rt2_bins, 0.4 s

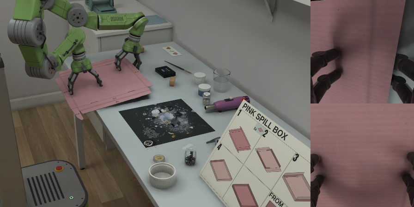R 294 18 766, 12 0 -99, -99 2 -12, 126, tips 19 -71 146, 18 73 145, -18 72 146, -18 -71 147. L 542 117 779, -29 0 -96, 96 -3 -29, 67, tips 18 41 146, 18 -41 146, -18 -41 146, -18 41 146. Base. Camera -172 -1749 1651, 38 80 -48, 91 -42 1

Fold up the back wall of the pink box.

0 128 129 125 129 167 128 1 128 128 128 128 127 129 128 128 128 128 128 128 128 128 128 128 128 128 121 128 129 128 128 129 128 128 130 128 128 126 128 128 128 128
